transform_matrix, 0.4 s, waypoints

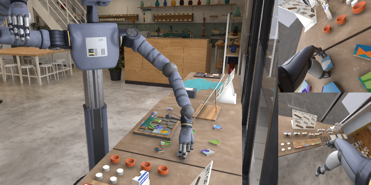R 479 -340 638, 0 0 -100, 100 0 0, 96, tips 15 -12 123, 21 106 124, 4 106 125, -13 107 122, -28 104 102. L 578 334 15, 0 0 -100, -85 53 0, 57, tips 15 -10 125, 24 -82 126, 7 -82 125, -10 -40 66, -22 -39 59. Camera 1532 -256 696, -90 33 -29, 35 94 -1
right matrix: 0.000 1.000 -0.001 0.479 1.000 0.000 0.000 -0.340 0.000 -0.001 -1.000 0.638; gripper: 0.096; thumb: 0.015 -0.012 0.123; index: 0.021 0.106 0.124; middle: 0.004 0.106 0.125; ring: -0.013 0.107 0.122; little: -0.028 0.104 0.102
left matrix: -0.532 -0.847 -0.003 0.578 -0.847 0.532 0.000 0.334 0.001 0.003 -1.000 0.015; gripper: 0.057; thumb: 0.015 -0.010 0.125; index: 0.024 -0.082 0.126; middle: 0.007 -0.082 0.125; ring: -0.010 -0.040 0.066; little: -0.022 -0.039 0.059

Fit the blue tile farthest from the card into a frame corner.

right matrix: 0.001 1.000 -0.001 0.479 1.000 -0.001 0.000 -0.340 0.000 -0.001 -1.000 0.638
left matrix: -0.532 -0.847 -0.003 0.578 -0.847 0.532 0.000 0.335 0.001 0.003 -1.000 0.015; gripper: 0.028; thumb: 0.015 -0.022 0.124; index: 0.024 -0.073 0.125; middle: 0.006 -0.074 0.125; ring: -0.010 -0.040 0.064; little: -0.021 -0.039 0.058
